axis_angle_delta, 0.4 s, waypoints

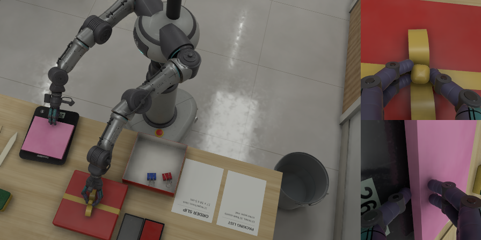R 518 84 38, 45 56 -69, 44 54 72, 14, tips 0 -14 98, 8 12 97, -8 12 97. L 527 429 49, 48 49 -73, 71 -71 0, 12, tips 0 11 96, 8 -12 97, -8 -12 97. Camera 545 832 1394, -29 -35 -89, -86 50 9

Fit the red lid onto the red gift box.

right position: -0.4 -0.5 0.2; rotation: -0.81 0.59 -0.09 0.2; gripper: 2.4; thumb: 0.0 -0.7 -0.1; index: 0.0 0.5 0.0; middle: 0.0 0.5 0.0
left position: -0.6 0.0 5.4; gripper: 0.0; thumb: 0.0 -1.2 -0.5; index: 0.0 1.0 -0.4; middle: 0.0 0.9 -0.3
